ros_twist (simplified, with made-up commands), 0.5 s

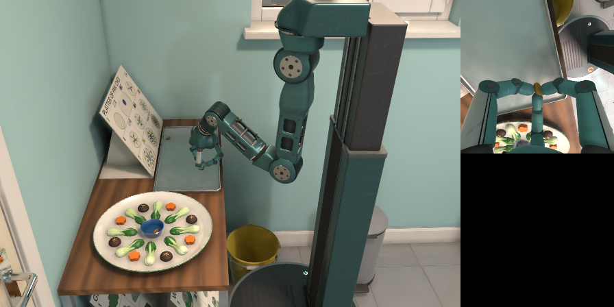R 341 -152 57, 1 -1 -100, -66 75 -1, 10, tips 0 -14 136, 13 8 136, -8 5 136. Base. Camera 300 1148 935, -3 -84 -54, -100 3 1

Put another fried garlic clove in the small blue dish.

twist: {linear: {x: 0.008, y: 0.011, z: 0.010}, angular: {x: 0.00, y: 0.00, z: 0.02}}
gripper: {position: 0.007}
thumb: {thumb_x: 0.000, thumb_y: 0.000, thumb_z: 0.000}
index: {index_x: 0.000, index_y: 0.000, index_z: 0.000}
middle: {middle_x: 0.000, middle_y: 0.000, middle_z: 0.000}
cmd_vel: {linear: {x: 0.000, y: 0.000}, angular: {z: 0.000}}
